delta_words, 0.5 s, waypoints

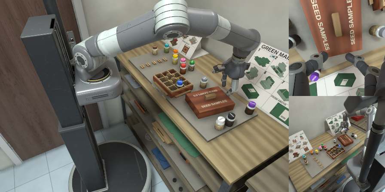R 399 652 802, -1 99 11, -5 -11 99, 43, tips 0 -34 175, 30 122 160, 0 32 178, -30 122 159. Base. Camera 1633, -2 65 76, 100 3 0

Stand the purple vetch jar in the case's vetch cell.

R right 120 down 12 near 68 ccw 11 tipright 1 close 1t500500500i500504496m500499500r500503497 B500500500
